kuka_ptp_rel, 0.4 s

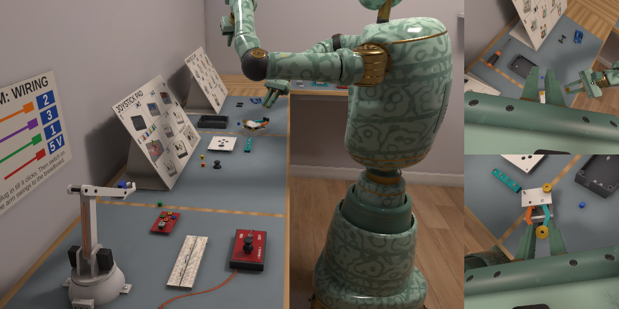R joints 92 41 -100 106 -101 38 -22, 515 -40 904, 21 67 -71, 96 -29 0, 21. L joints 98 35 -56 94 -128 94 -16, 606 103 1175, 50 -50 -71, -71 -71 0, 12. Torso joints 280. Base. Camera -107 1342 1372, 45 -78 -43, -87 -50 -1

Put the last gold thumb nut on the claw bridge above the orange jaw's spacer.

R: PTP_REL {A1 -2.02, A2 -8.24, A3 -0.07, A4 -8.08, A5 8.48, A6 0.44, A7 -12.83}
R: GRIP(0.1)
L: PTP_REL {A1 -0.17, A2 -0.06, A3 -0.06, A4 -0.07, A5 -0.04, A6 -0.14, A7 0.00}
SET_torso({t1 1.0})
